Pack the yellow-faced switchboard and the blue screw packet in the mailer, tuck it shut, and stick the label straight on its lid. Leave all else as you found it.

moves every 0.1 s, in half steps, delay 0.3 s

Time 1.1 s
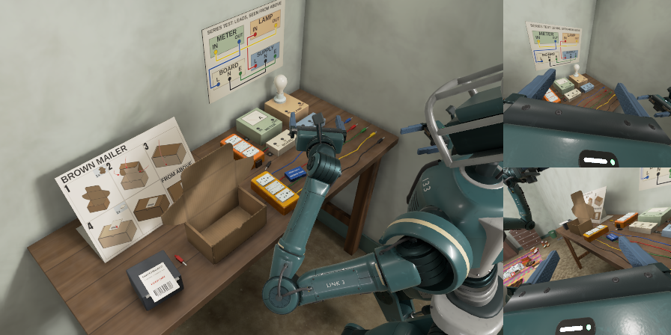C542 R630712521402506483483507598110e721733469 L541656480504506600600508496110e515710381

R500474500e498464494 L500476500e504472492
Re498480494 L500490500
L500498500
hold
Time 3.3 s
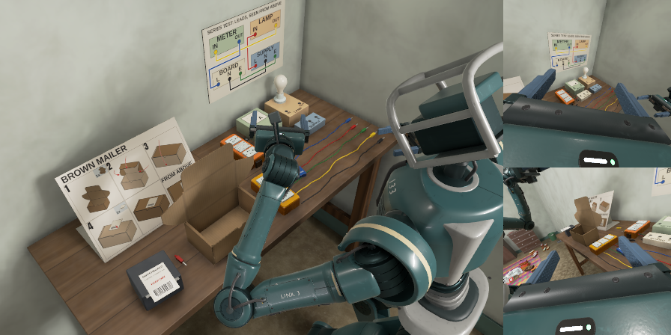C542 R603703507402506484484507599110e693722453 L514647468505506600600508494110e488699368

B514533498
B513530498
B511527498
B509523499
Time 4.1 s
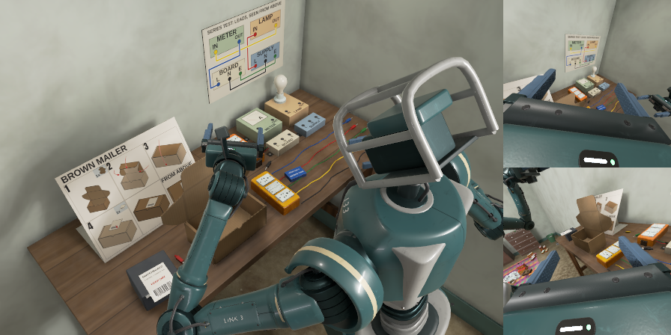C542 R579703495401506485485507599110e667722439 L489647456506506600599508493110e460699356

hold
hold
hold
hold
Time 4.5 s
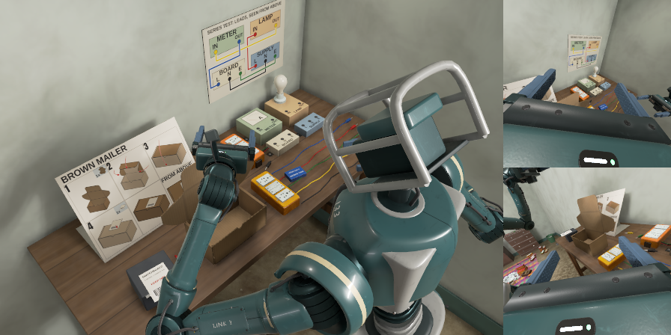C542 R574703492401506485486507599110e663722437 L484647454506506600599508493110e456699354

hold
hold
R491510505498504494500
R479522512494510487500
R468532517490516482500
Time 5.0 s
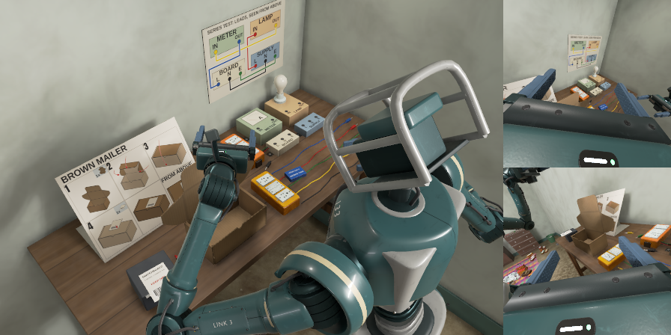C542 R574703492401506485486507599110e663722437 L484647454506506600599508493110e456699355

R463540521488520479500
R462544524488522477500
R460546525487522475500
R458546525486522473500
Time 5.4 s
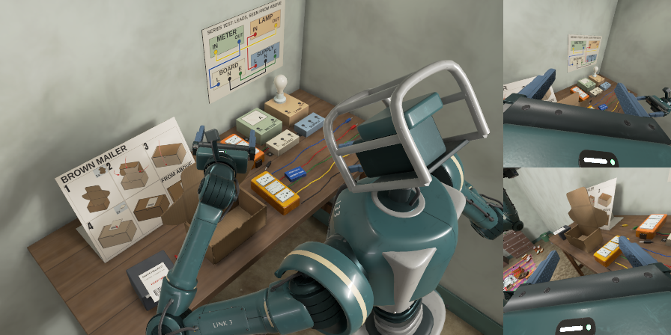C542 R570707494401514491493512599110e664720439 L484647454506506600599508493110e456699355

R460546525486522473500
R459542523489524474500
R459538521489524474500
R456532519489522474500
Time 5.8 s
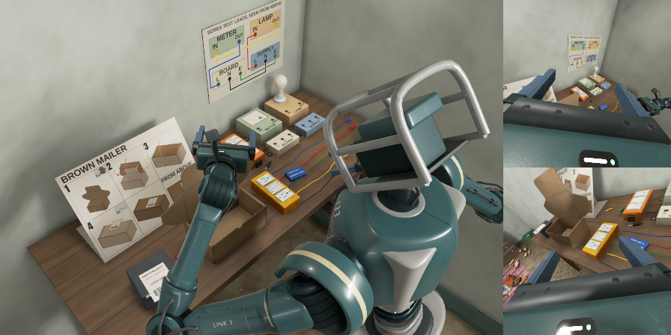C542 R560718500406533506513522597110e668715448 L484647454506506600599508493110e456699355

R456530519489522474500
R455526518491522474500
R455520516493522473500
R455512516493522473500
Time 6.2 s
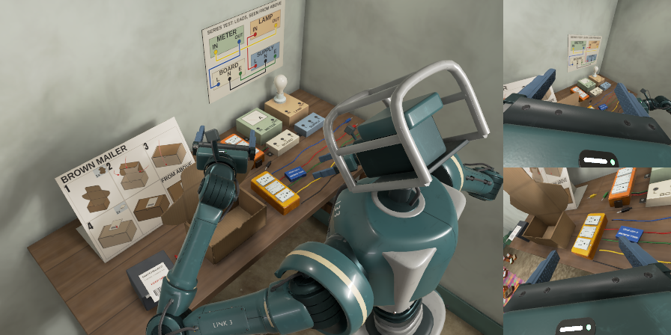C542 R550726504416551517533525591110e667710465 L484647454506506600599508493110e456699355

R454508514493522473496e402530572
R451504511494520470500e384538561
R449500505496520470500
R448502501496520470500
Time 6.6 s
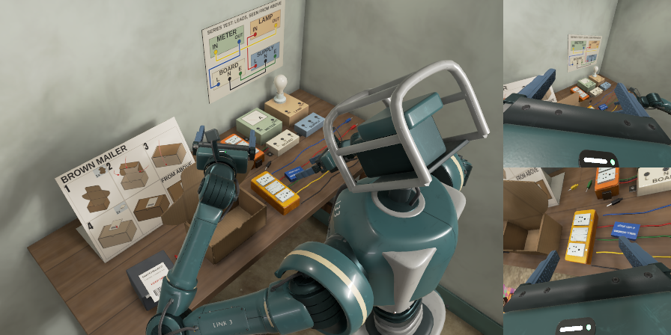C542 R541730508431568526552522583109e653713482 L484647454506506600599508493110e456699355

R450508496494518470500
R454522484495516472500e393504527
R462534475495516474497e414488526
R472534474495514479500e439484519
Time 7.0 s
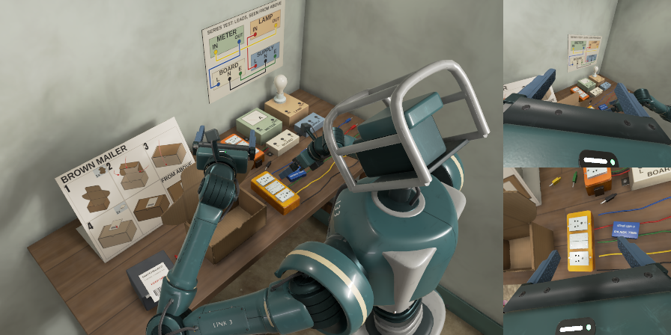C542 R531731509449580531566513574106e627720493 L484647454506506600599508493110e456699355

R481528477495508487500e460486512
R491518486497504492500e481492507
Re495496504
hold
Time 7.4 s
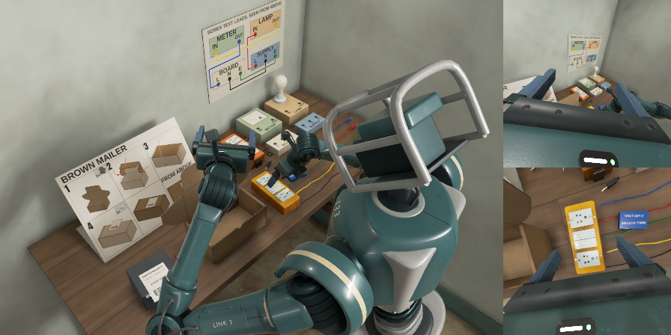C542 R523737504471590533576501565103e607719498 L484647454506506600599508493110e456699355

R500500500
R498502501
R495518504e506496504
R492536507e509490507
R489546512500502500500e508496504
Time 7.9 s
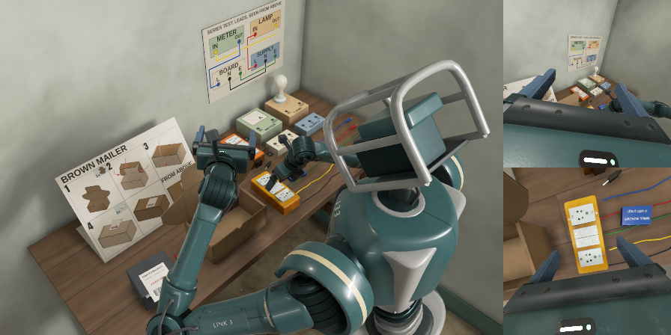C542 R522739503473591533577500564103e605718499 L484647454506506600599508493110e456699355

R488548513
R488548513
R488542513
R489536512
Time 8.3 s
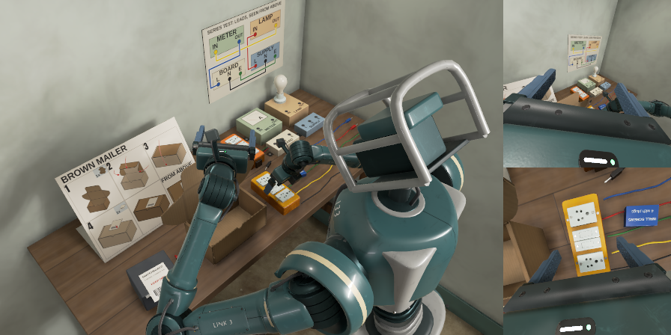C542 R520745505473591533577500563103e606717500 L484647454506506600599508493110e456699355

R491530510
R494518506
hold
R500500500
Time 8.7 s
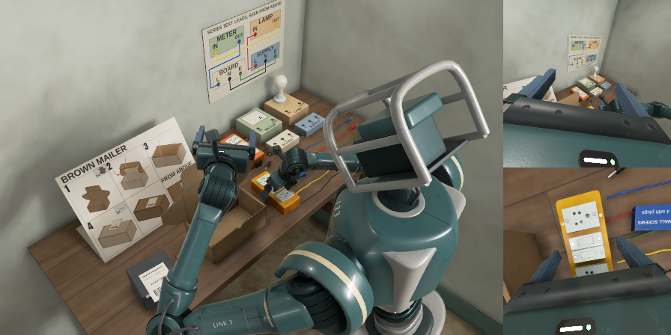C542 R518754508473591533578500563103e606719498 L484647454506506600599508493110e456699355

hold
R500500500500500500460
hold
hold
hold
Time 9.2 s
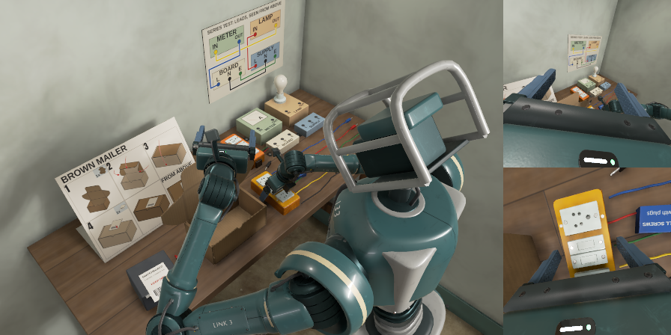C542 R517757508473591533577500563103e606720498 L484647454506506600599508493110e456699355

hold
hold
hold
hold
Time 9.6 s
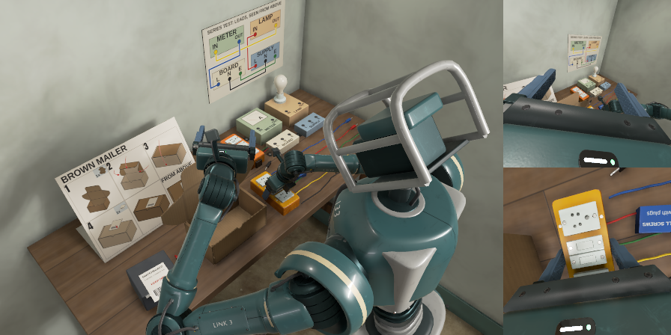C542 R517757508473591533577500563078e605720498 L484647454506506600599508493110e456699355

R500498500
R500480500
R500456500
R506442498501492502500
R513444494500482500500
R519452487498472501500
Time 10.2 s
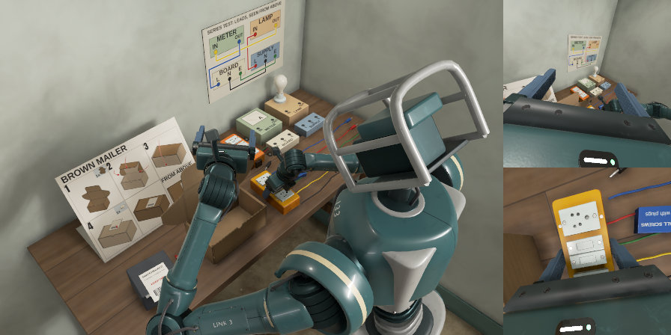C542 R517754508473591533577500563078e605719498 L484647454506506600599508493110e456699355

R522462484498466501500
R524468483500464500500
R524468483500464500500
R520468485500464500500
